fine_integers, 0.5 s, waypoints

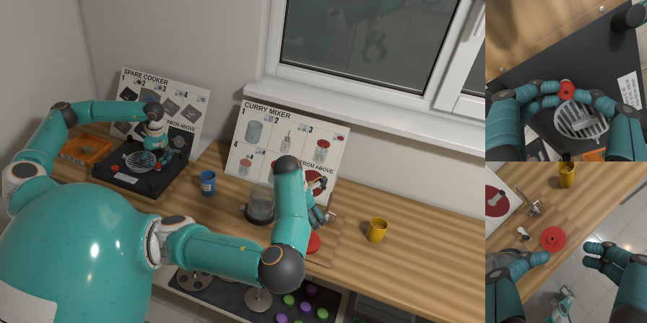R 380 -521 200, 33 -33 -88, -71 -70 0, 45, tips 0 -32 130, 12 31 131, -12 30 131. L 523 87 71, -1 2 -100, -84 53 2, 17, tips 0 18 129, 12 -16 131, -12 -16 131. Base. Camera -462 -585 1043, 74 25 -63, 36 -93 6
38031,-52127,20013,26574,-11146,6572,4532,0,-3188,12954,1151,3063,13079,-1152,3047,13120,52252,8674,7120,15125,-27473,-319,1701,0,1833,12944,1152,-1590,13083,-1151,-1567,13103,0,0,0

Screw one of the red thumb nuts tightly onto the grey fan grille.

38077,-52133,20005,26581,-11046,6584,4514,0,-3189,12982,1152,3008,13066,-1152,3055,13111,52235,8594,6954,9052,-30038,-275,2192,0,2151,12934,1151,-1895,13085,-1151,-1873,13099,23,34,0
